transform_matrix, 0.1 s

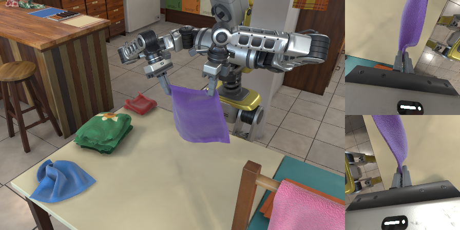R 413 -70 1088, 2 47 -88, 100 -3 1, 3. L 411 120 1148, 0 -7 -100, -99 -10 1, 4. Base. Camera 1223 538 1659, -67 -48 -56, -59 81 1
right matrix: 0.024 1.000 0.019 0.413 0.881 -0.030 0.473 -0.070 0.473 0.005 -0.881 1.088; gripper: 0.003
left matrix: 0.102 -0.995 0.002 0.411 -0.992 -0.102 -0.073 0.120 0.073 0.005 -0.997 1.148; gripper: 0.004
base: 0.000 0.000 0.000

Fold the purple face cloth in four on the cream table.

right matrix: 0.011 1.000 -0.026 0.389 0.915 0.000 0.404 -0.098 0.404 -0.028 -0.914 1.089; gripper: 0.000
left matrix: 0.096 -0.995 -0.027 0.385 -0.992 -0.093 -0.086 0.096 0.083 0.035 -0.996 1.136; gripper: 0.000
